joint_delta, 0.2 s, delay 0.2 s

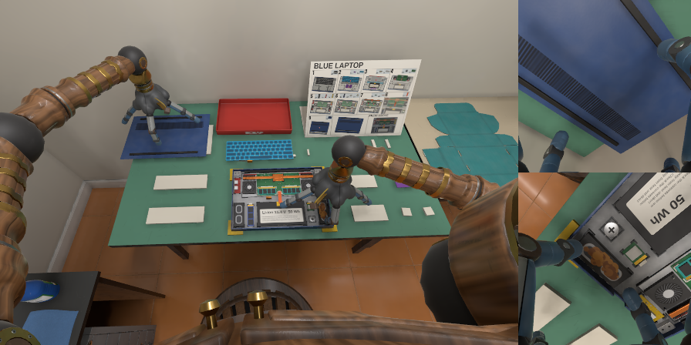R joints 83 63 -117 133 57 -94 64, 399 -297 43, -10 1 -100, 99 -14 -10, 81, tips 0 -50 179, 146 0 157, 0 50 179, -146 0 157. L joints 29 76 -95 57 80 -79 21, 854 257 78, 0 1 -100, -99 14 0, 168, tips 0 94 179, 146 0 158, 0 -94 179, -146 0 158. Torso joints 386. Base. Head -10 58. Camera 105 -13 815, 52 -9 -85, -17 -98 0

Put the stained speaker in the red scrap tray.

R504493481487483514493501t500500500i499500500m500500500r501500500 L499500500499500500500473t500490500i500500500m500519500r500500500 B500500500
